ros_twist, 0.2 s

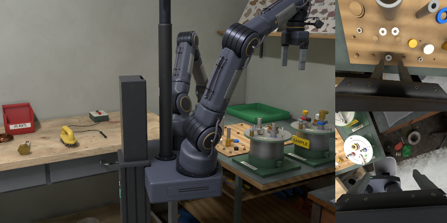R 413 -161 495, 0 0 -100, 0 -100 0, 110. L 281 494 77, 0 0 -100, 24 -97 0, 34. Base. Camera -293 -1360 655, 19 95 -25, 98 -20 -1

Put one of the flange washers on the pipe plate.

right_twist: {linear: {x: 0.000, y: 0.000, z: 0.000}, angular: {x: 0.00, y: 0.00, z: 0.00}}
right_gripper: {position: 0.110}
left_twist: {linear: {x: -0.029, y: 0.026, z: -0.111}, angular: {x: 0.00, y: 0.00, z: 0.00}}
left_gripper: {position: 0.034}
cmd_vel: {linear: {x: 0.000, y: 0.000}, angular: {z: 0.00}}
